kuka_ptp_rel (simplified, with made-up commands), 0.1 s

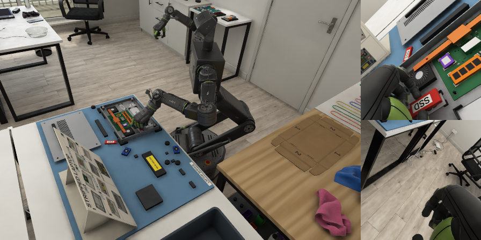R joints 98 105 -69 103 118 -89 -36, 303 -478 207, 0 0 -100, 76 64 0, 17, tips 17 24 107, 17 70 108, 7 43 74, -10 40 66, -21 39 59. L joints 79 84 -88 129 43 -76 83, 417 383 32, 5 4 -100, -87 -49 -7, 9, tips 18 -30 106, 18 -63 108, 6 -45 63, -10 -42 56, -22 -42 51. Torso joints 256. Base. Camera 333 1417 954, -10 -76 -64, -99 7 7

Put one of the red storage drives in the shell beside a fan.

R: GRIP(17.6)
L: PTP_REL {A1 -0.73, A2 0.07, A3 -0.38, A4 0.06, A5 -1.31, A6 0.54, A7 1.32}
L: GRIP(0.0)
